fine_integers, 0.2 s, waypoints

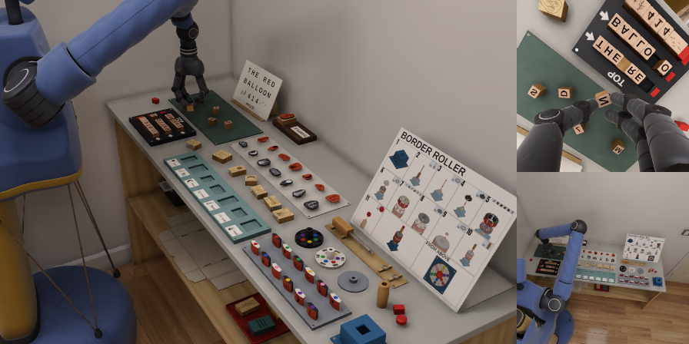R 586 155 74, -1 -1 -100, -72 69 0, 13, tips 0 -19 176, 15 21 178, -15 14 176. Base. Camera 147 -1937 1065, 27 81 -52, 95 -32 0
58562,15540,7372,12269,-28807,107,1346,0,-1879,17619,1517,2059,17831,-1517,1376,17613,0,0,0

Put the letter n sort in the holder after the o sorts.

52649,18391,7387,15392,-27123,-76,0,0,-1403,17381,1517,1173,17537,-1517,1365,17618,0,-3,-4
